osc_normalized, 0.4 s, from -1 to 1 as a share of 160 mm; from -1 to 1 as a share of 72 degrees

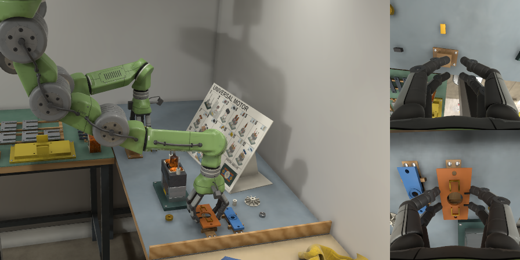R 584 -222 844, 0 0 -100, -100 1 0, 53, tips 18 -34 147, 18 34 146, -18 34 146, -18 -34 146. L 469 268 910, 0 0 -100, 10 -99 0, 19, tips 18 17 146, 18 -17 146, -18 -17 146, -18 17 147. Base. Camera 123 -1384 1703, 30 86 -42, 95 -30 7

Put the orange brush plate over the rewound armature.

[-0.049, 0.150, 0.501, 0.000, 0.000, 0.000, 0.40, 0.000, 0.000, 0.000, 0.000, 0.000, 0.000, 0.000, 0.000, 0.000, 0.000, 0.000, 0.000, 0.000, 0.000, 0.000, 0.000, 0.000, 0.000, 0.71, 0.000, 0.000, 0.000, 0.000, 0.000, 0.000, 0.000, 0.000, 0.000, 0.000, 0.000, 0.000, 0.000, 0.000, 0.000]
